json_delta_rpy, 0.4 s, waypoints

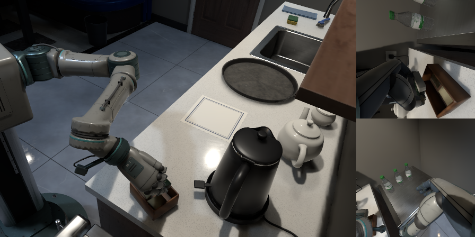R 499 -72 297, 33 58 -75, 70 -68 -21, 93, tips 15 -10 122, 21 103 119, 4 105 123, -13 105 119, -28 101 98. L 638 224 85, 4 65 -76, -100 7 1, 19, tips 15 -18 122, 16 -72 123, 7 -33 70, -8 -29 64, -17 -31 57. Camera 925 -83 673, -48 58 -65, 71 70 11

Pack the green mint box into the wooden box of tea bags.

{"right": {"position": {"x": -0.3, "y": 0.1, "z": 0.0}}, "left": {"position": {"x": -3.5, "y": 3.5, "z": -11.7}, "rotation": {"roll": 0.5, "pitch": 0.1, "yaw": 0.0}, "grip": 0.04, "thumb": {"thumb_x": 1.1, "thumb_y": -12.6, "thumb_z": -2.3}, "index": {"index_x": 1.0, "index_y": 10.7, "index_z": -1.3}, "middle": {"middle_x": 0.0, "middle_y": -0.1, "middle_z": -0.1}, "ring": {"ring_x": -0.2, "ring_y": -0.3, "ring_z": -1.5}, "little": {"little_x": 0.6, "little_y": 0.0, "little_z": 0.8}}}
